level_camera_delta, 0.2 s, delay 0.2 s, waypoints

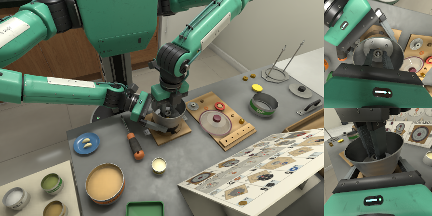R 47 500 415, 94 25 -22, -22 0 -97, 105. L 46 472 415, 0 100 0, 89 0 46, 27. Base. Camera 550, 4 74 67, 100 -6 0

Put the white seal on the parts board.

R500503500501501501494 L500498500500500501494 B500500500
